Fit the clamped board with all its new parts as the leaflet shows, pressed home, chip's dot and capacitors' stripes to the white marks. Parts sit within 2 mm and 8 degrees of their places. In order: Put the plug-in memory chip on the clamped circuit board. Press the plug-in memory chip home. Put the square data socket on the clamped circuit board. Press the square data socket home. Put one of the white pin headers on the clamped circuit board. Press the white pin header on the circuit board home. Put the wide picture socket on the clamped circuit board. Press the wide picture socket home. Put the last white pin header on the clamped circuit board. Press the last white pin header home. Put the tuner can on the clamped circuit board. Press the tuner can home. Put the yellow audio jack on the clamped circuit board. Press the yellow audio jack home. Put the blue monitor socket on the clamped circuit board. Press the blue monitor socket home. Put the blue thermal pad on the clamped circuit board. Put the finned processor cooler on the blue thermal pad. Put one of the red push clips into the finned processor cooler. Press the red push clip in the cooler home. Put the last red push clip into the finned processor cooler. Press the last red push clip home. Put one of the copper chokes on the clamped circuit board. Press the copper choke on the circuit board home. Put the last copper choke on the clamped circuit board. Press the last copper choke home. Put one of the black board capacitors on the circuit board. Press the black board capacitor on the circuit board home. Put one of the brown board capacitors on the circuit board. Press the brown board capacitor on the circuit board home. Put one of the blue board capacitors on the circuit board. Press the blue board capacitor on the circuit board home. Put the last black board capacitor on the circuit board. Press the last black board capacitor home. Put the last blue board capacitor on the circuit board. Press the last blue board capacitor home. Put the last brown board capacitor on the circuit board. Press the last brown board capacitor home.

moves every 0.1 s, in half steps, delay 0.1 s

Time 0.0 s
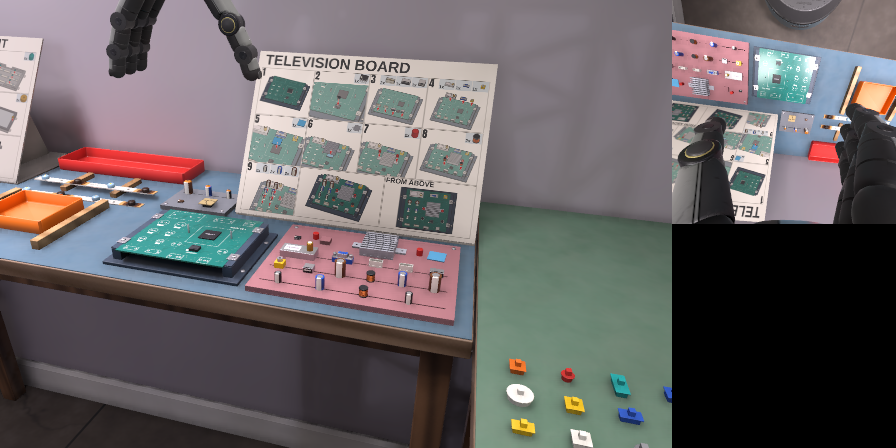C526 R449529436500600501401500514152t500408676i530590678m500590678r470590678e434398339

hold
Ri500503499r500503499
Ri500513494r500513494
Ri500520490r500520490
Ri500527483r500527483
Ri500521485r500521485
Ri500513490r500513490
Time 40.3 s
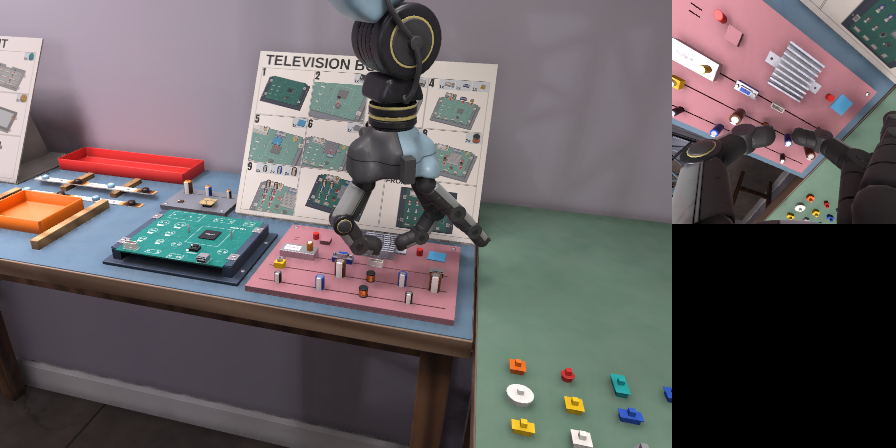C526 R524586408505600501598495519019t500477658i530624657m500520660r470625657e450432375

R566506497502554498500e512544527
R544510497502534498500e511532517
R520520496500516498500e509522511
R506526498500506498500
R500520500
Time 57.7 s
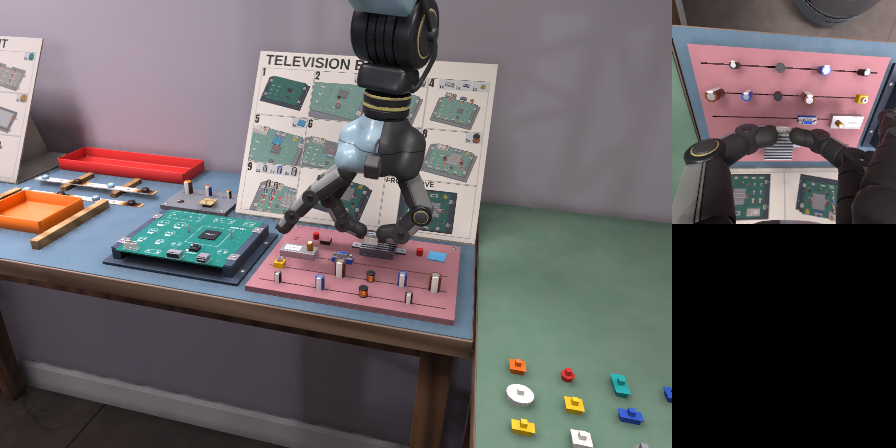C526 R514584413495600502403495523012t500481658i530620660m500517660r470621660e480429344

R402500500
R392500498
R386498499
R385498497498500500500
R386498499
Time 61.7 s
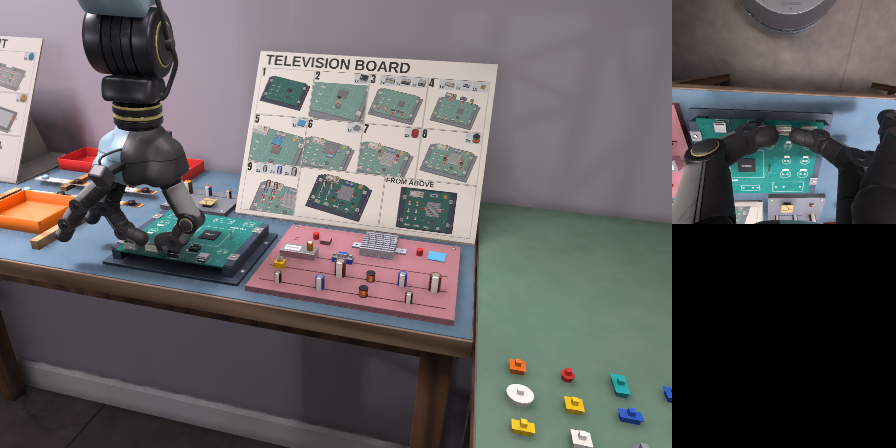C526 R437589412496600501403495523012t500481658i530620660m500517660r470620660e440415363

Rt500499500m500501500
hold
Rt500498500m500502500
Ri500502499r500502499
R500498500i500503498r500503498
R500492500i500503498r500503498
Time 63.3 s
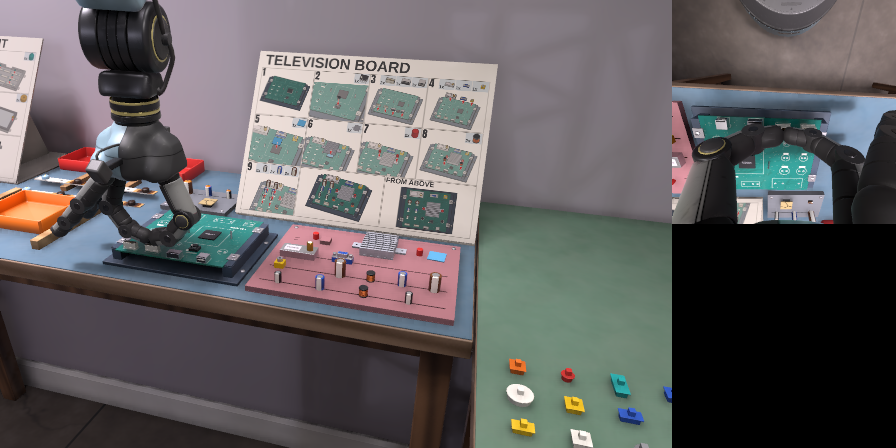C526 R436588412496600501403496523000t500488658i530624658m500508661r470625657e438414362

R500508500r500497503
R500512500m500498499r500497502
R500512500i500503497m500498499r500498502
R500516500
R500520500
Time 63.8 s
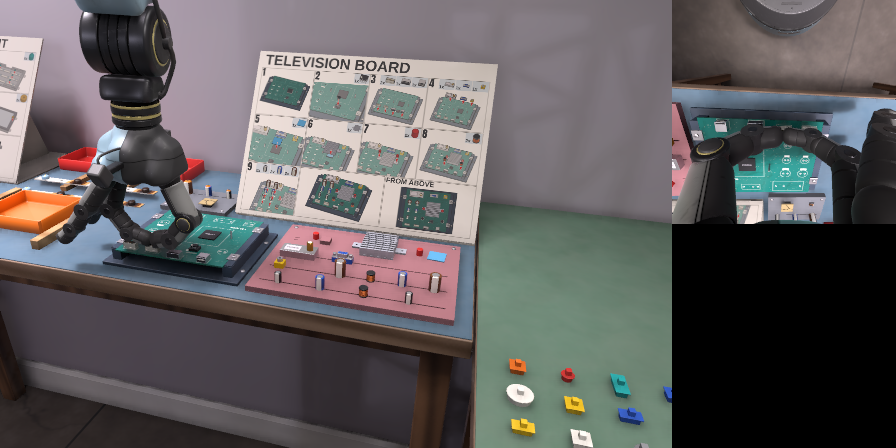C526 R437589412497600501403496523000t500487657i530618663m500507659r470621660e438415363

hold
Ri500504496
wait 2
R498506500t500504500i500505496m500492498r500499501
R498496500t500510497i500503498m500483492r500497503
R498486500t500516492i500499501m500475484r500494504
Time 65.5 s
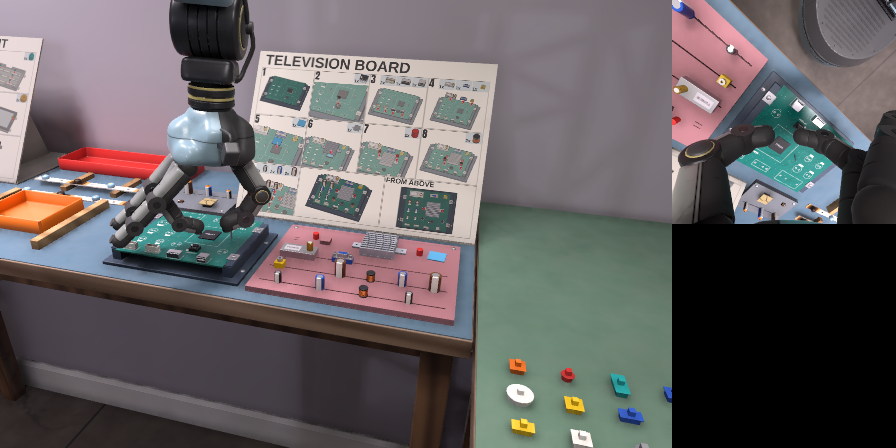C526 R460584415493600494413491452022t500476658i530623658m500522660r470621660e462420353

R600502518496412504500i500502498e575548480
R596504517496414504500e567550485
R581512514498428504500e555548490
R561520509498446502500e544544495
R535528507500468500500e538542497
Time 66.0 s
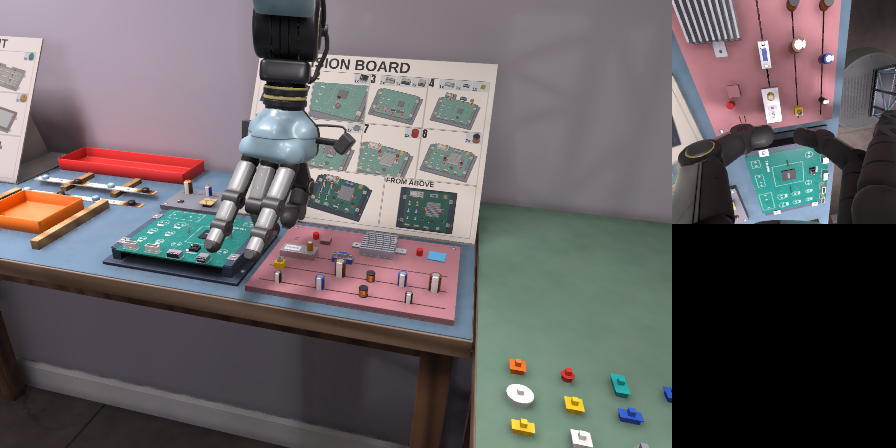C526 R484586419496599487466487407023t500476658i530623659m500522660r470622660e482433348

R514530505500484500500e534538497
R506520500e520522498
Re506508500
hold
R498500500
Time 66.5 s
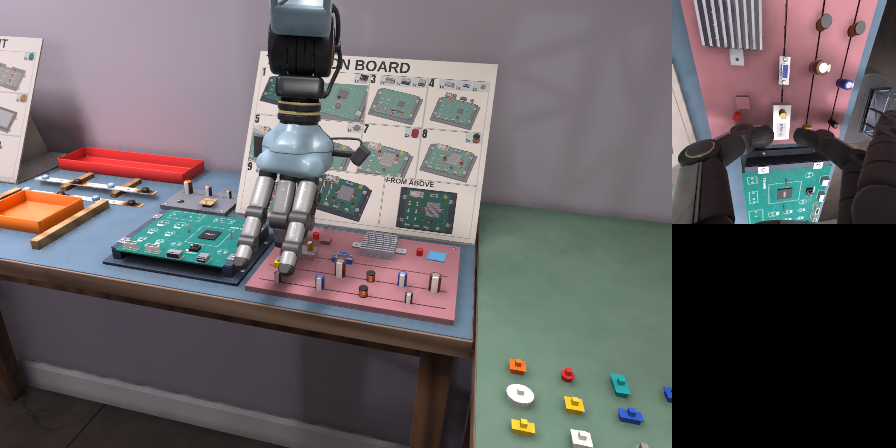C526 R487590420497599486477486404023t500476658i530623659m500522660r470622660e489441347

hold
hold
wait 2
R500506500
R500512502
R500516502
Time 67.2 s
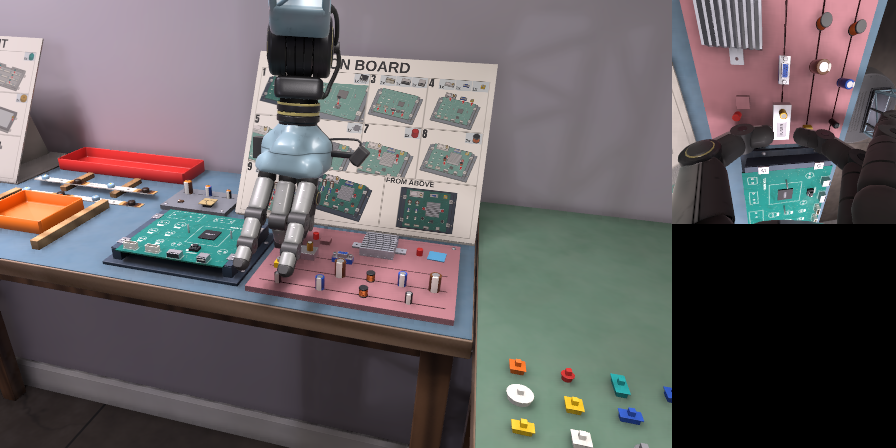C526 R487591420497599487477486404023t500476658i530623659m500522660r470622660e489441347

R500512502
R500508500
R500506500
hold
hold
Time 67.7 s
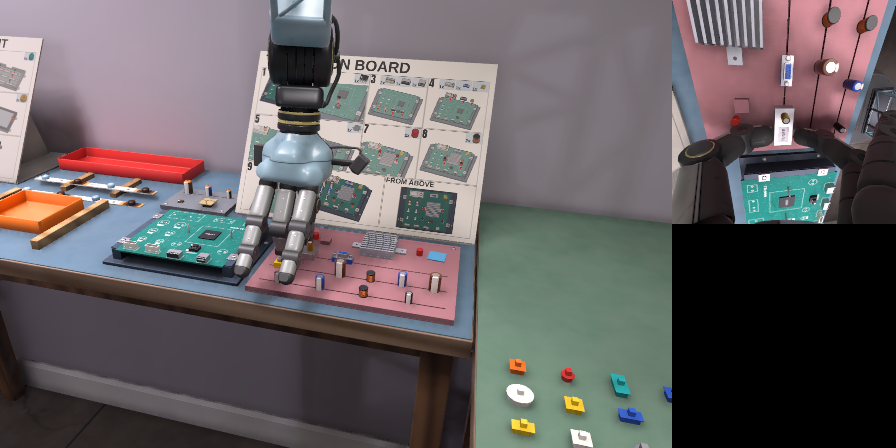C526 R487594420497599486477486404023t500476658i530623659m500522660r470622660e489443349

Rt500502500i500502498m500498500r500503497
Rt500505500m500495500
Rt500505500m500495500
Rt500504500m500495500
Rt500500499i500502498m500498499
Ri500500499r500502498
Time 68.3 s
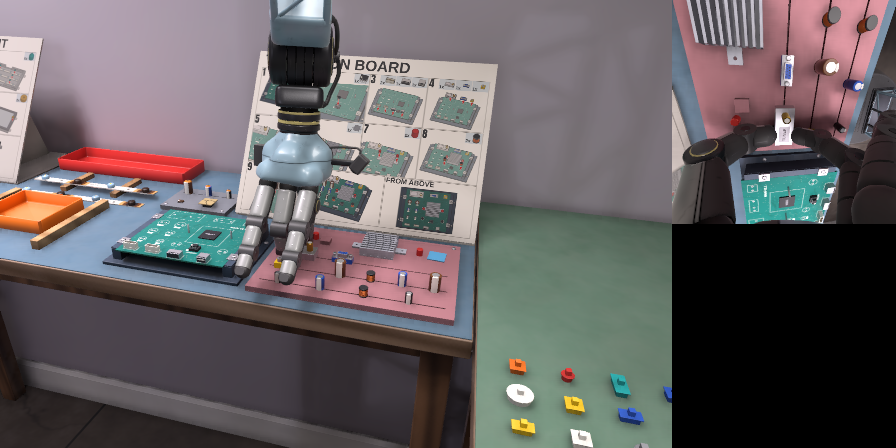C526 R487594420497599487477486404017t500479659i530622660m500519661r470621661e489443349

Ri500499500r500500499
hold
Ri500502498r500501499
Rt500501500m500497499
Ri500504497
hold
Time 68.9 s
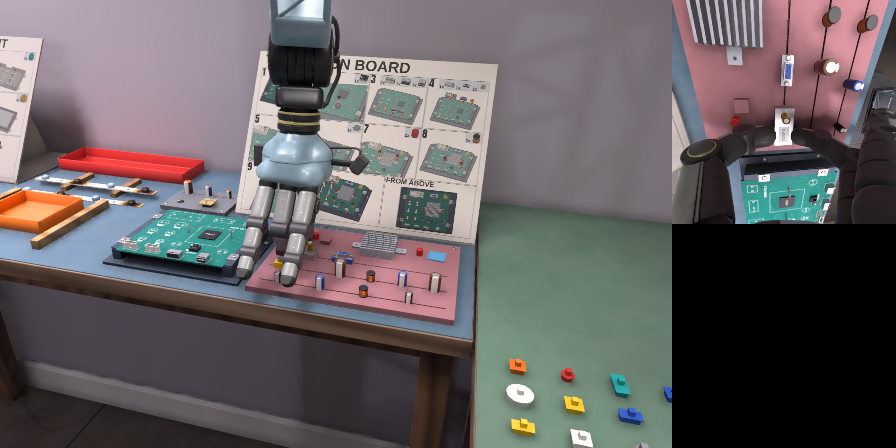C526 R487594420497599487477486404017t500478658i530615665m500518660r470616665e489443349

hold
R500498500
R500494500
R500486500
R498480500
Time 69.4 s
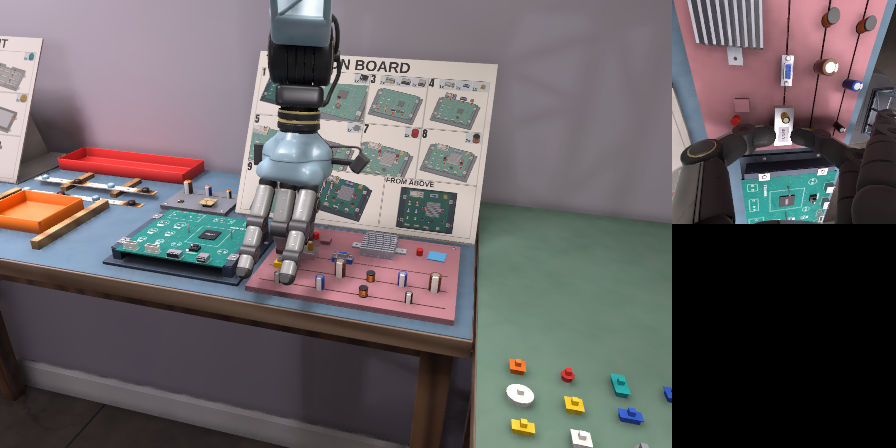C526 R487593420497599487477486404017t500478658i530619662m500518660r470616665e489442348

R494472502
R486466505
R469466514
R448476524
R423488536
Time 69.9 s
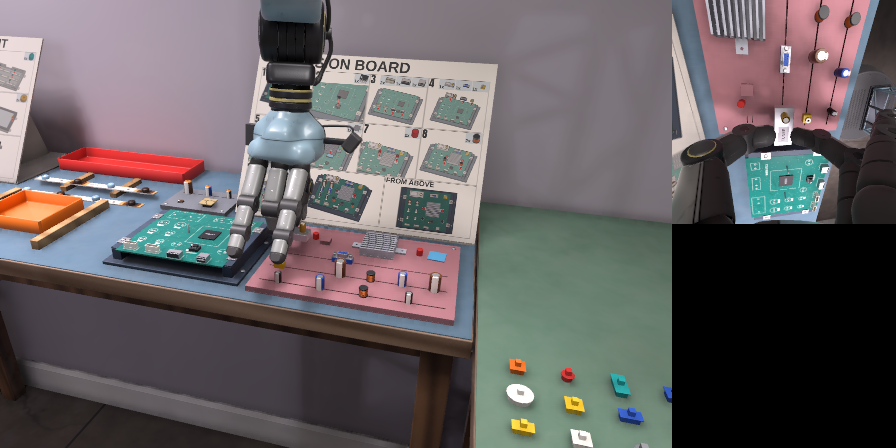C526 R483586422497599487477487404017t500478658i530619662m500518660r470616665e487438347

R405496543
R393498548498500500500
R392500550
R393500548
R395500546
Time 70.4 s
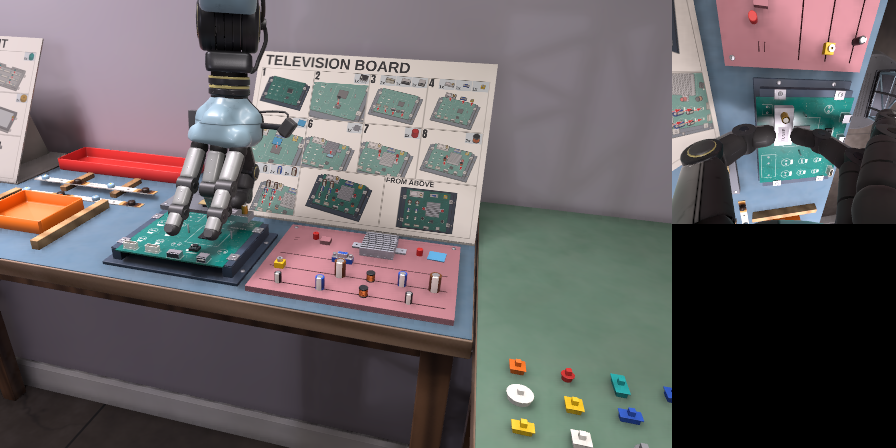C526 R458585434497599486476485404017t500478658i530619662m500518660r470616665e476437359

R409498541500500502500
R424502534
R454508524
R473514512500502500500
R488510505
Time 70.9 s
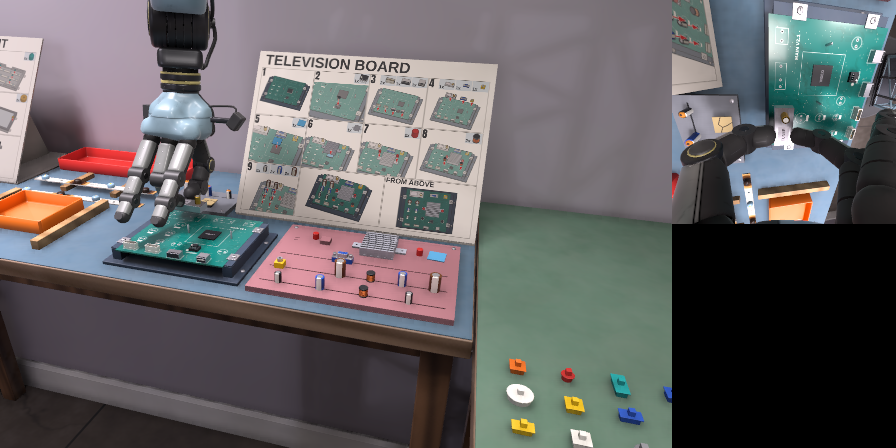C526 R439586442497599485476485404017t500478658i530619662m500518660r470616665e467440370

hold
hold
hold
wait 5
R500504500500498500500
R500508500
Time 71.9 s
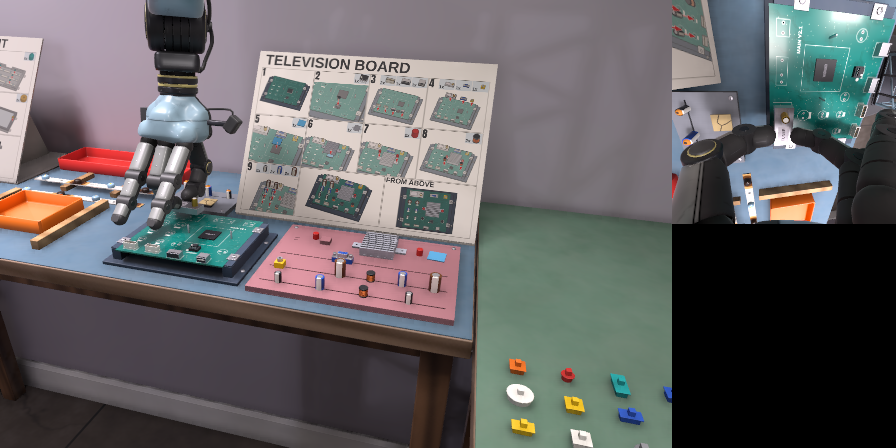C526 R438587443497599485476485404017t500478658i530619662m500518660r470616665e466441371

R500508500
R500504500
R500504500
R500504500
R500504500
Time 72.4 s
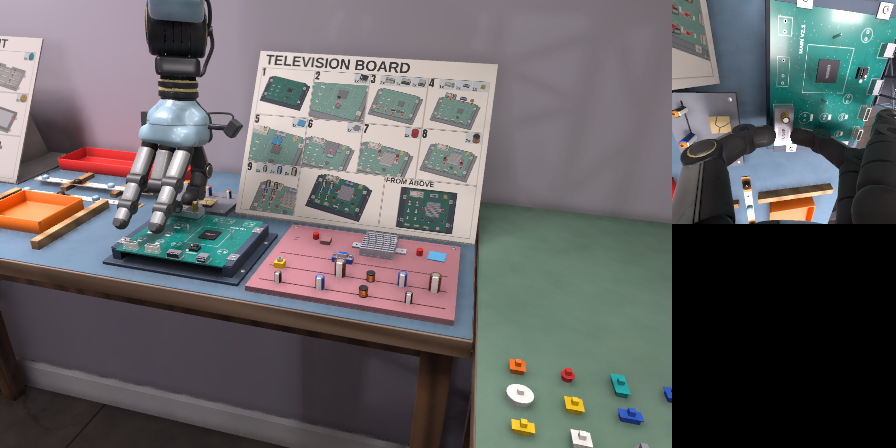C526 R438589443497599485477485404017t500478658i530619662m500518660r470616665e466442372

R500504500
hold
hold
hold
Rm500499499r500502499
Rt500501500m500499500r500501500
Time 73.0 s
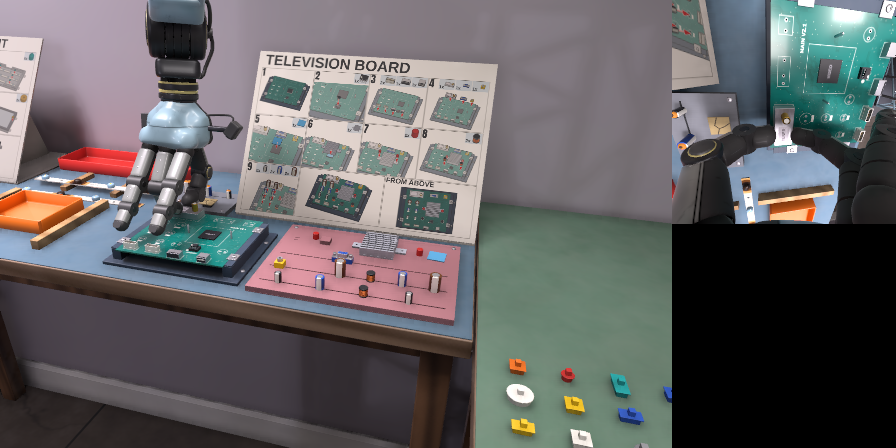C526 R438589443497599486477485404017t500478658i530619662m500518661r470616665e466442372

Rt500499500m500501500
hold
Rt500498500m500502500
Rt500498500
R500494500t500499500i500502499m500502500r500503497
R500486500i500503497r500506495
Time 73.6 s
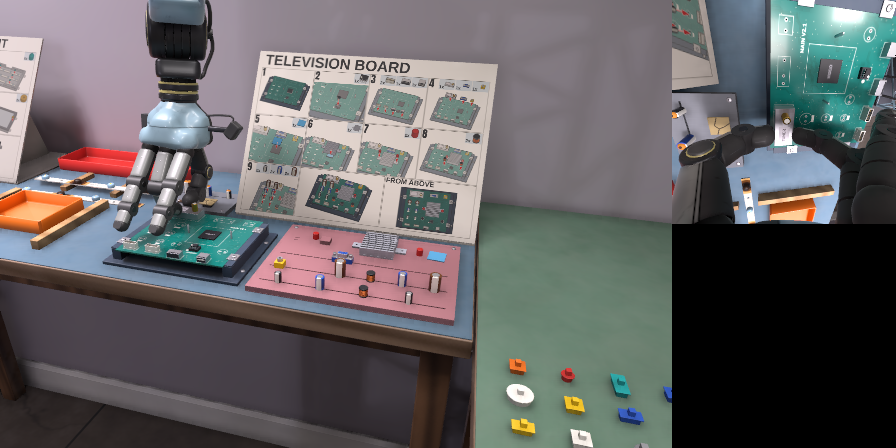C526 R438589443497599485477485404020t500477658i530619662m500520661r470615665e466442372

R500484498502500498500t500505500i500505495m500495499r500509492
R502490498t500506500m500494499
Rm500494499r500507494
R504502500502500500500t500504500m500495500
R504502500t500503500m500495500
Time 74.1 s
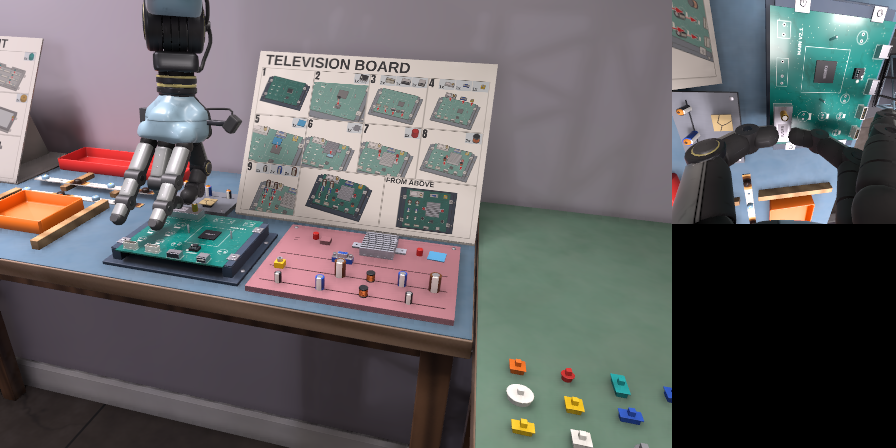C526 R439587443498599486476486404010t500482658i530620661m500515660r470622660e466440371

Rt500503500m500495500
R502502500502500500500t500504500m500495500
R504502500t500504500m500495500
R504502498502500500500t500505500m500497500
R504500500t500505500
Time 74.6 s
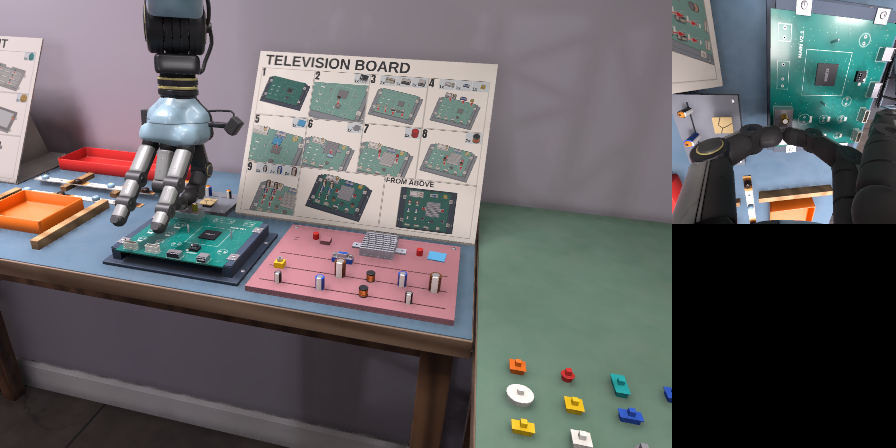C526 R440587442498599488476488404000t500486658i530620661m500508660r470625657e466440370

R502502500502500500500t500500499i500505496
R502506500t500500499i500504497m500498499r500499501
R500510500m500497499r500498501
R500514500i500501499r500498502
R500516498r500499501
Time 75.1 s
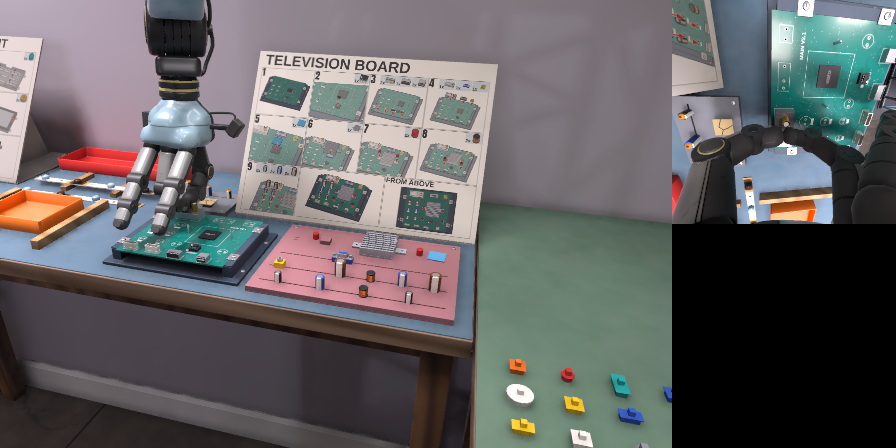C526 R440588443498599489476489403000t500488657i530623659m500508660r470623659e466440370

R500520498i500499501r500498502
R500520498r500499501
hold
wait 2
R500508496t500504500m500492497
R500498496t500509496i500497502m500483490r500497502
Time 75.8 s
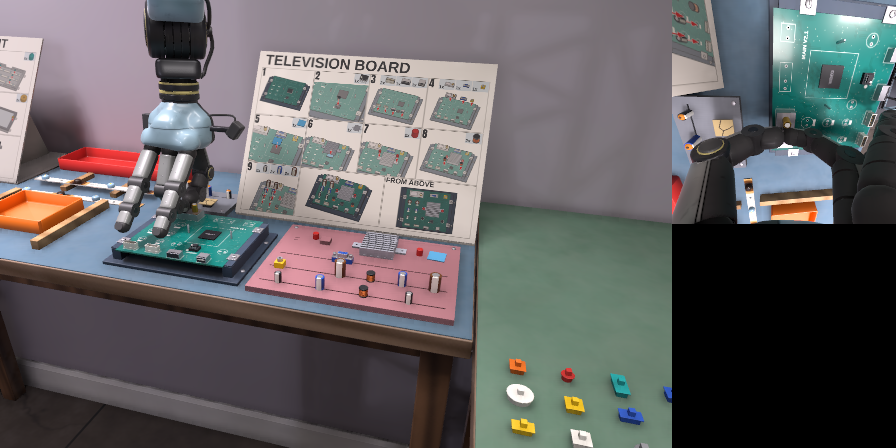C526 R440589443498599490476490403000t500488656i530622660m500508659r470622660e466440371

R500488496t500515492i500494505m500475482r500494505
R500480496t500516491i500494505m500474481r500493505
R504472498t500510494i500498502m500482487r500498502
R512472493t500500499i500504496m500497496r500505496
R527476482t500492502m500509501r500509493
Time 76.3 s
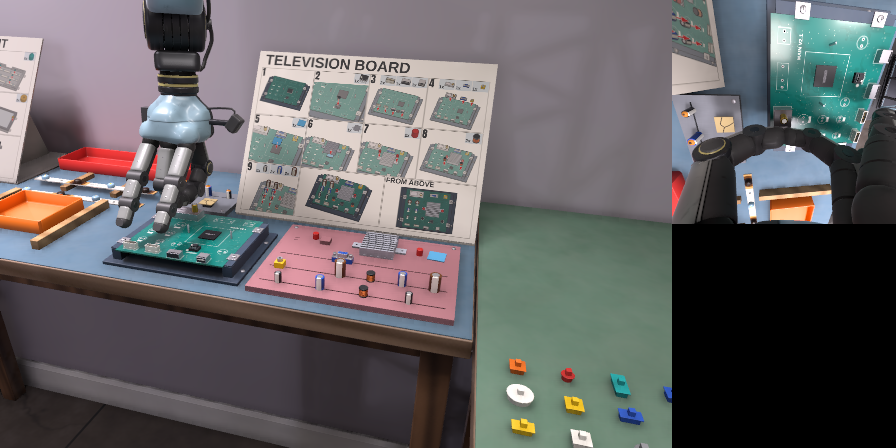C526 R440586442498599489476489403000t500490656i530616664m500506659r470616665e466438369

R542486469t500492502i500509492m500510501
R559494455i500510491r500504496
R574498446i500509492
R582500440i500505496r500504496e546486444
R585500437
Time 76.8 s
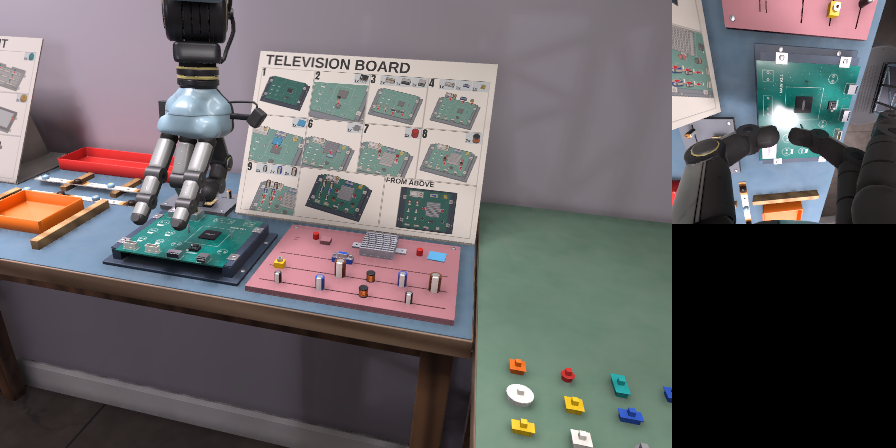C526 R452582433498599489477489403011t500482658i530622659m500516660r470621660e471433360

R585500437i500501499
R585500437500500500500
R580502440
R574506446
R555518458500500500500
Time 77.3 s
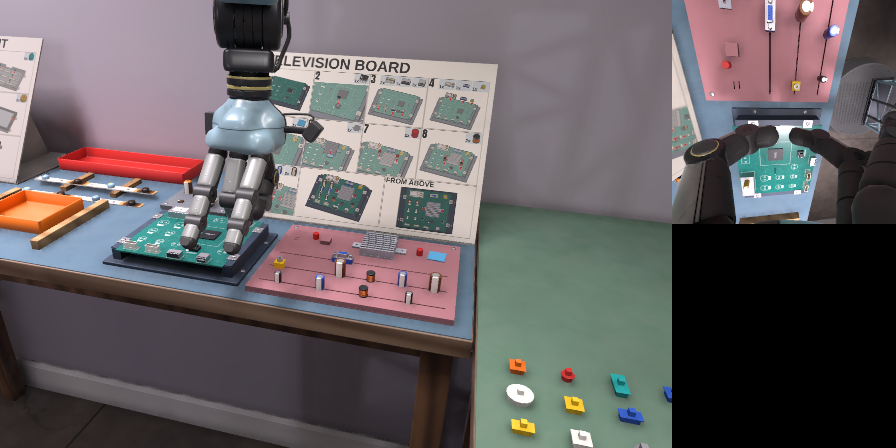C526 R473582418498599490477489403012t500481658i530625657m500516660r470622660e481430345

R538528471
R521534484
R512532493
R504520498
hold
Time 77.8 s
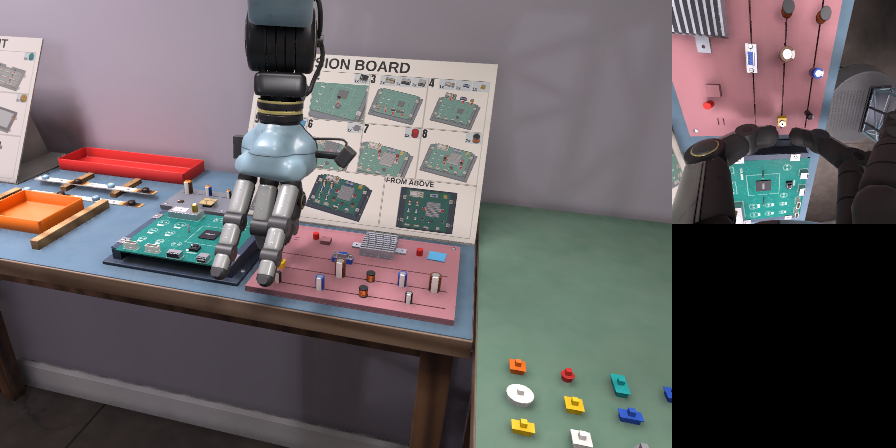C526 R483589411498599490477489403012t500481658i530625657m500516660r470622660e486433342

hold
hold
hold
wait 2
R500506500502500500500
R500512500
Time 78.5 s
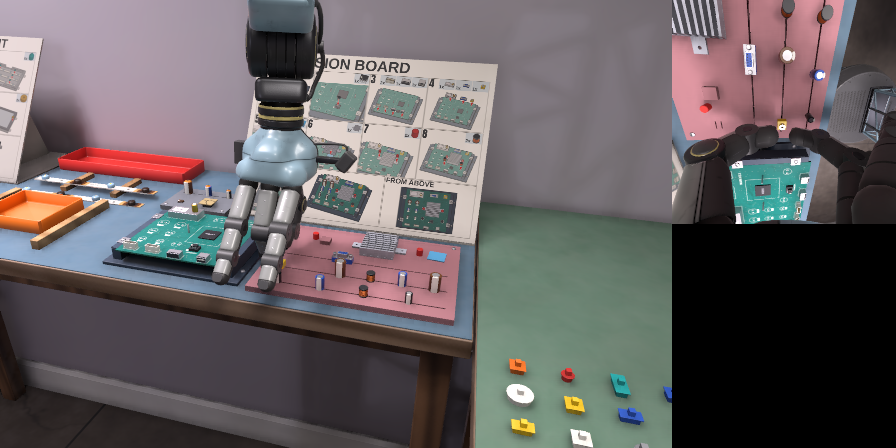C526 R483590411498599490477489403012t500481658i530625657m500516660r470622660e487434342

R500518500
R500518500
R500514500
R500510500
hold
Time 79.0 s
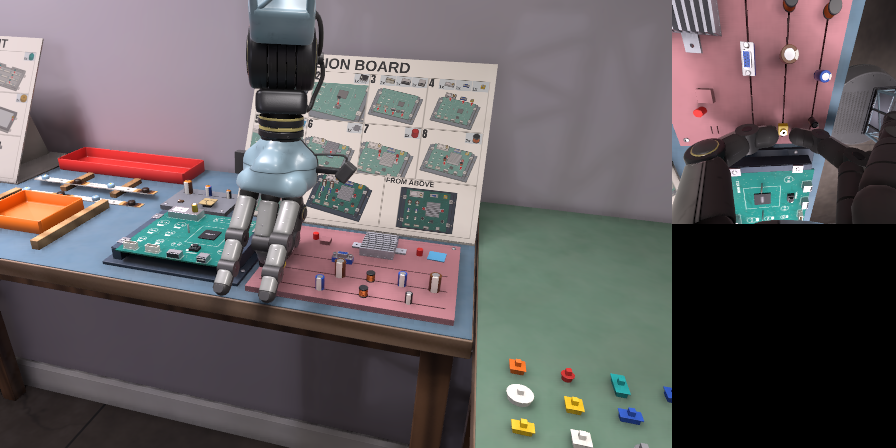C526 R483593411498600490477490403012t500481658i530625657m500516660r470622660e487436344

hold
R500500498500498500500
Rt500504500m500497500r500503497
Rt500505500m500495500
Rt500505500
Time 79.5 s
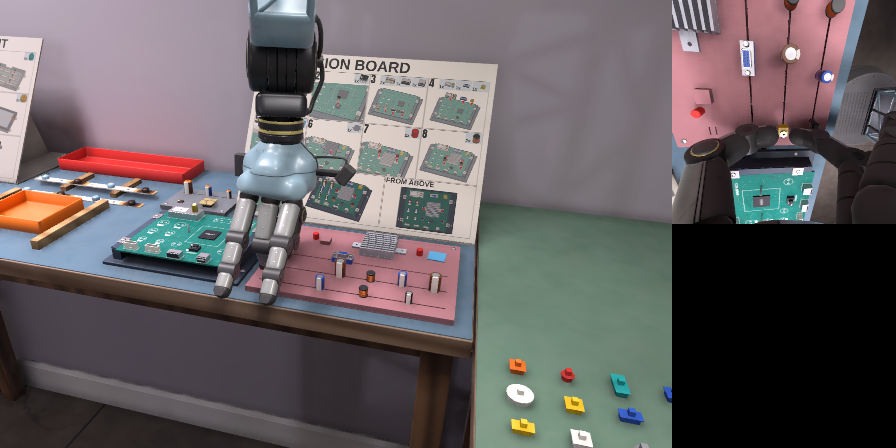C526 R483594411498600490477490403011t500482658i530625657m500516660r470622660e488436344

Rt500504500m500495500
R500500500t500500499i500498501m500499499r500503497
Ri500498502r500502498
Ri500497502
Ri500497502
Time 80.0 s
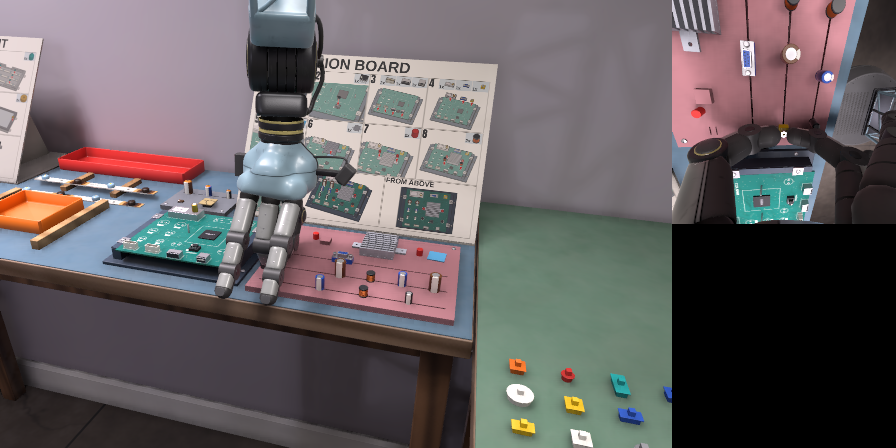C526 R483594411498600490477490403006t500484658i530624658m500513660r470620662e488436344

Rr500503497
hold
Ri500500501
hold
hold
R500496500i500501499
